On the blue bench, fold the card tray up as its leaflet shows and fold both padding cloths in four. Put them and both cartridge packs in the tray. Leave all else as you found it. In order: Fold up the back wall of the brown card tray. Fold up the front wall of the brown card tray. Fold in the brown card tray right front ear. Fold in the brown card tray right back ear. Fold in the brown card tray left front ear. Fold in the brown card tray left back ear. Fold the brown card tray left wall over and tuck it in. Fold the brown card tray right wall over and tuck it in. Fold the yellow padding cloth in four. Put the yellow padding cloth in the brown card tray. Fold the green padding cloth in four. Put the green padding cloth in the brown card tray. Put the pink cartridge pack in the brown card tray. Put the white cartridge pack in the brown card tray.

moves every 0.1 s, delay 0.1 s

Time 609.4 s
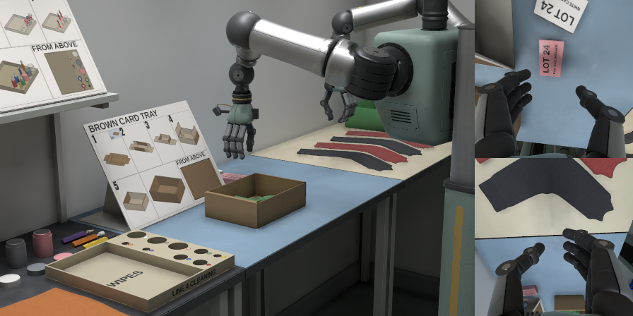C515 R582625853499600500582500443030t500476645i523523647m500523646r477523647e653532847 L502639801500600500548500588073t500546645i523455647m500455647r477455647e506543730

hold
L500500498
hold
hold
hold
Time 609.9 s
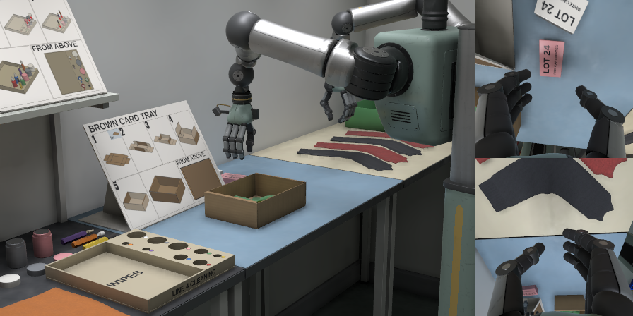C515 R581625853499600500582500443030t500476645i523523647m500523646r477523647e653532847 L502639801500600500548500588073t500546645i523455647m500455647r477455647e506543730

L497506499
L494513500
L492516501
L492515501
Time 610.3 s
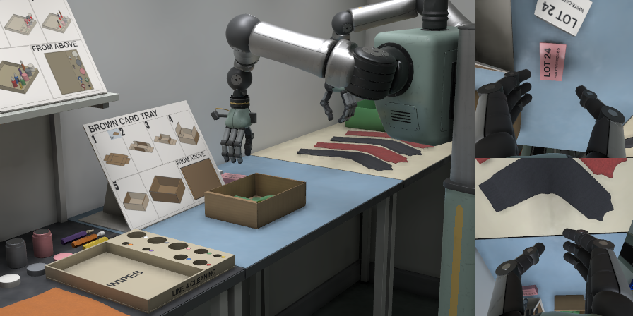C515 R582625853499600500582500443030t500476645i523523647m500523646r477523647e653532847 L500643801500600500548500588073t500546645i523455647m500455647r477455647e505545730

L493515500
L493514500500499500500
L494513500
L496512500
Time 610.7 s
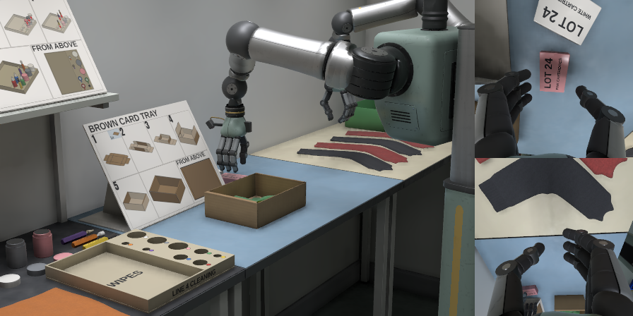C515 R581625853499600500582500443030t500476645i523523647m500523646r477523647e653532847 L497650802500600500547500588073t500546645i523455647m500455647r477455647e505550732

L498512500
L500513499
L500511499
L500511499
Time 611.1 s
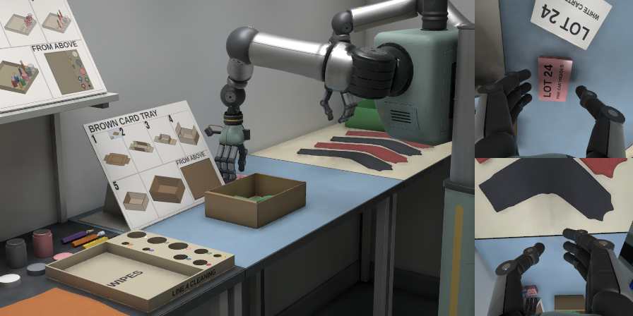C515 R581625853499600500582500443030t500476645i523523647m500523646r477523647e653532847 L496656802500600500547500588073t500546645i523455647m500455647r477455647e506553734

L501511499
L501510499
L501506499
hold
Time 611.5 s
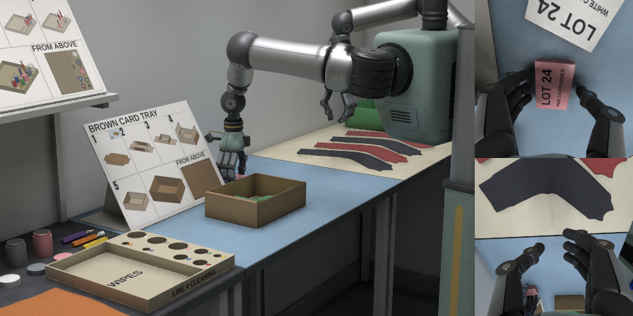C515 R581625853499600500582500443030t500476645i523523647m500523646r477523647e653532847 L496661802500600500547500588073t500546645i523455647m500455647r477455647e506557735

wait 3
Lt500498500i500502500m500502500r500502500
Lt500495500i500505500m500505500r500505500
hold
Lt500495500i500505500m500505500r500505500
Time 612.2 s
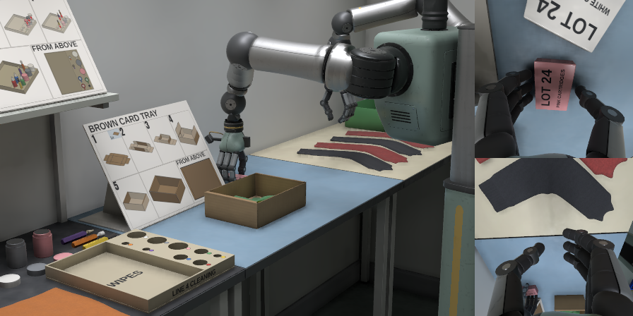C515 R581625853499600500582500443030t500476645i523523647m500523646r477523647e653532847 L496661802500600500547500588068t500544645i523458647m500458647r477458647e506557735

Lt500495500i500505500m500505500r500505500
Lt500495500i500505500m500505500r500505500
Lt500495500i500505500m500505500r500505500
Lt500495500i500505500m500505500r500505500
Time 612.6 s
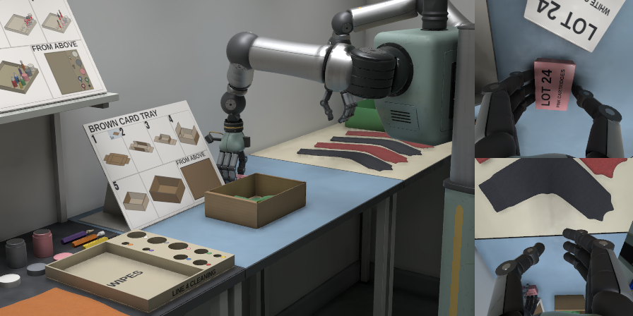C515 R581625853499600500582500443030t500476645i523523647m500523646r477523647e653532847 L496661802500600500547500588058t500539645i523463647m500463647r477463647e506557735

Lt500495500i500505500m500505500r500505500
Lt500499500i500505500m500505500r500505500
Lt500499500i500501500m500501500r500501500
Lt500495499i500501500m500501500r500501500
Lt500491498i500502499m500502499r500502499
hold
Lt500492499i500503499m500503499r500503499
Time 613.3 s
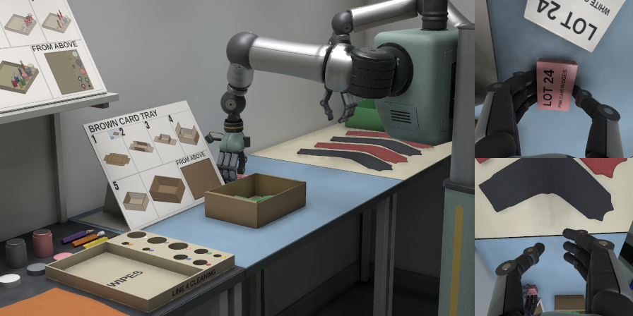C515 R581625853499600500582500443030t500476645i523523647m500523646r477523647e653532847 L496661802500600500547500588051t500536645i523467647m500467647r477467647e506557735

Li500504500m500504500r500504500
hold
L500498499
L501493498
L501488498
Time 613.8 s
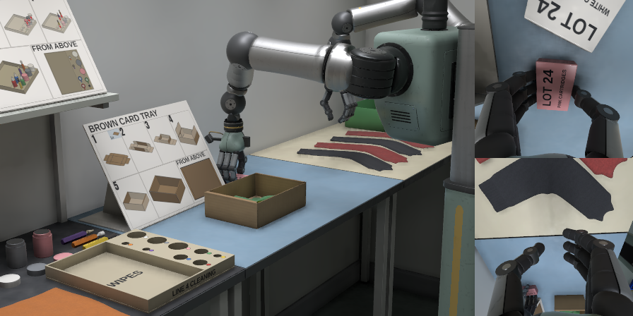C515 R581625853499600500582500443030t500476645i523523647m500523646r477523647e653532847 L496661802500600500547500588051t500535645i523467647m500467647r477467647e506557735

L501486498
L502485498
L503484498
L504484497
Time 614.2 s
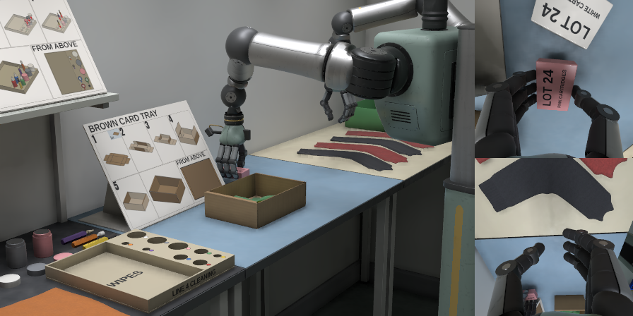C515 R581625853499600500582500443030t500476645i523523647m500523646r477523647e653532847 L496655801500600500547500588051t500535645i523467647m500467647r477467647e505553733

L505484495
L506486491
L510488487500501500500
L514490484500502500500
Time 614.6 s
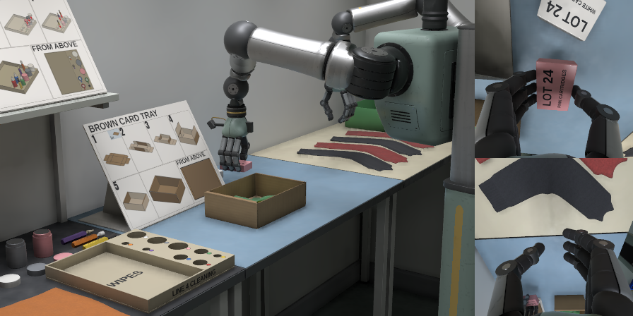C515 R582625853499600500582500443030t500476645i523523647m500523646r477523647e653532847 L499649799500600500547500588051t500535645i523467647m500467647r477467647e504549730

L516490480500502500500e495490485
L518488478500502500500
L520488477500502499500
L520488477500502499500
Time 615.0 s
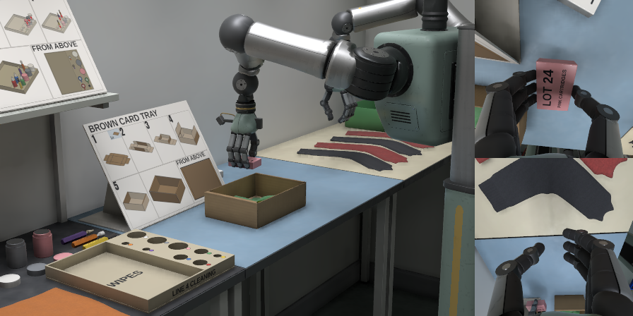C515 R581625853499600500582500443030t500476645i523523647m500523646r477523647e653532847 L506644791500600501550499587051t500535645i523467647m500467647r477467647e501545722

L518489476499502500500
L517489476499502500500
L515491475500502500500
L511493473500502500500
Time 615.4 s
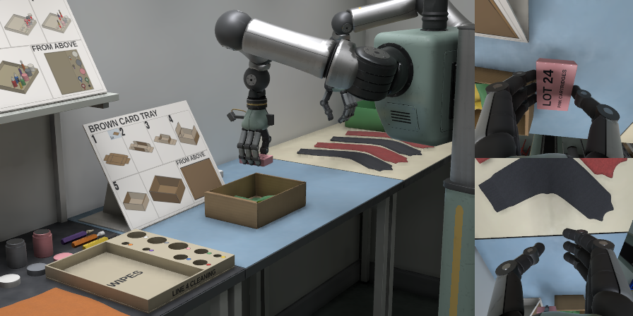C515 R581625853499600500582500443030t500476645i523523647m500523646r477523647e653532847 L514639780500600500553500585051t500535645i523467647m500467647r477467647e499542714

L507495471501502499500
L504497471
L501498469501501499500
L499499468501502498500e496501468
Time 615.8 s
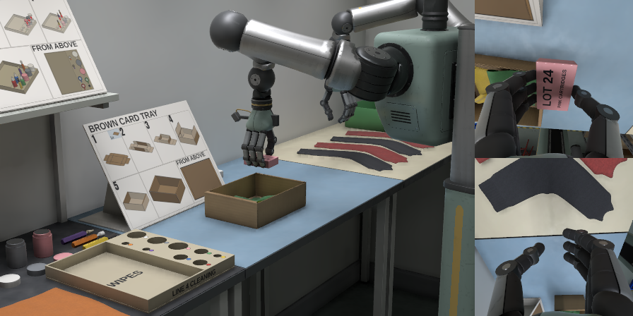C515 R581625853499600500582500443030t500476645i523523647m500523646r477523647e653532847 L517638768501600502555498584051t500535645i523467647m500467647r477467647e496541702

L498499468
L498499468501501499500
L498500467501501499500
L498499468501501499500
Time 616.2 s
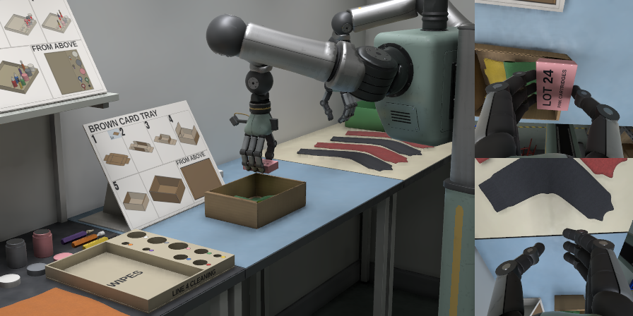C515 R581625853499600500582500443030t500476645i523523647m500523646r477523647e653532847 L515638754503600504557495582051t500535645i523467647m500467647r477467647e495543686

L498499468501501499500
L499499468501501499500
L499499468501502499500
L498500469
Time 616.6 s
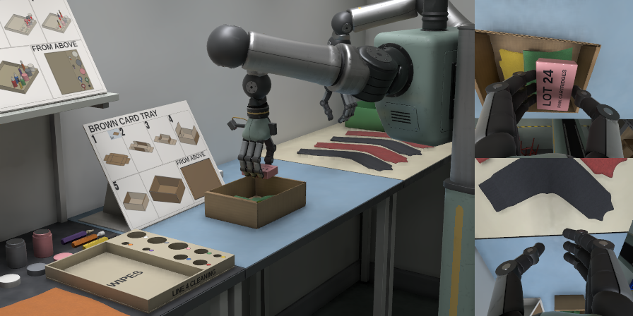C515 R581625853499600500582500443030t500476645i523523647m500523646r477523647e653532847 L514638740504600506558493581051t500535645i523467647m500467647r477467647e496547669

L498500472501501499500
L499501476501501499500
L499503480500501500500
L499506486499500501500
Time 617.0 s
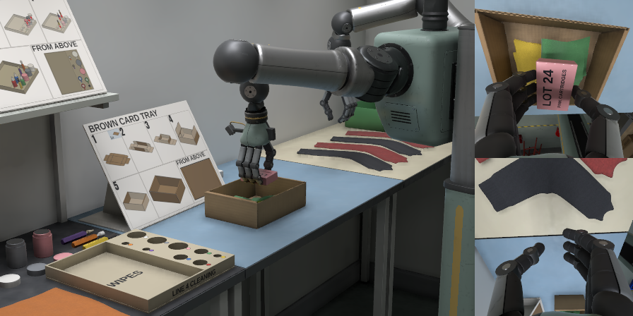C515 R581625853499600500582500443030t500476645i523523647m500523646r477523647e653532847 L513639728506600507559491580051t500535645i523467647m500467647r477467647e500554653

L500510490498500501500
L500513493498500501500
L500513494499500502500e499501501
L500512495499500502500e499498503
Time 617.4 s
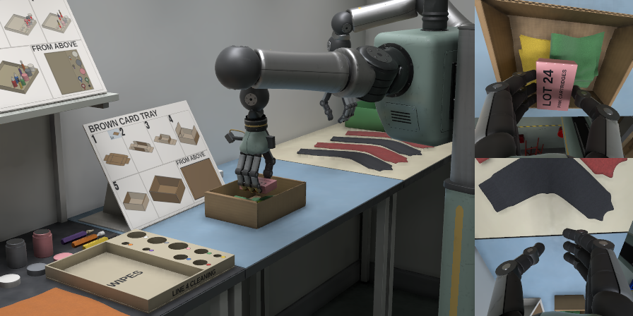C515 R581625853499600500582500443030t500476645i523523647m500523646r477523647e653532847 L513644724504600505559494580051t500535645i523467647m500467647r477467647e501557650

L500511496499500501500e498500504
L500510497498500501500
L500506498499500501500
hold
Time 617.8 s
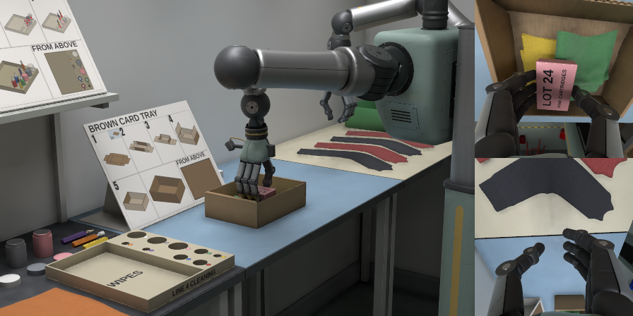C515 R581625853499600500582500443030t500476645i523523647m500523646r477523647e653532847 L512649722502600503560496580051t500535645i523467647m500467647r477467647e500557651

hold
hold
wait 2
L501499501
hold
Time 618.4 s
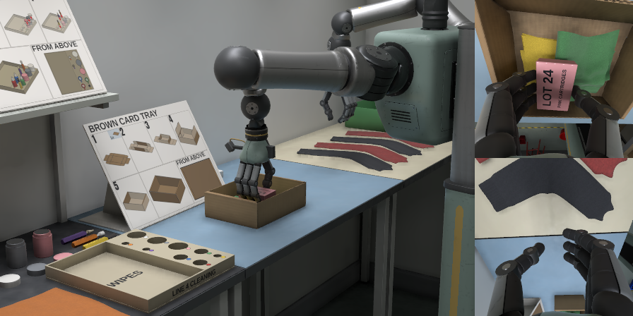C515 R581625853499600500582500443030t500476645i523523647m500523646r477523647e653532847 L512649722502600503560496580051t500535645i523467647m500467647r477467647e500557651

hold
hold
L502501500
L501504500
L501505499499500501500
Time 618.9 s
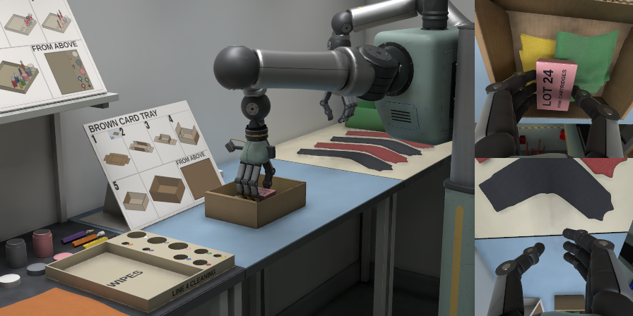C515 R581625853499600500582500443030t500476645i523523647m500523646r477523647e653532847 L512649723502600503560496580051t500535645i523467647m500467647r477467647e500557652

L501505499
L501504500
L501504499
L501505499
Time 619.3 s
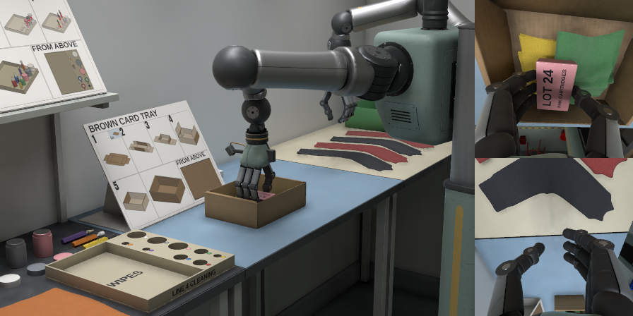C515 R581625853499600500582500443030t500476645i523523647m500523646r477523647e653532847 L512652723502600502560497580051t500535645i523467647m500467647r477467647e499557653

L501505500499500501500
L501504500
L501504500
L501505499
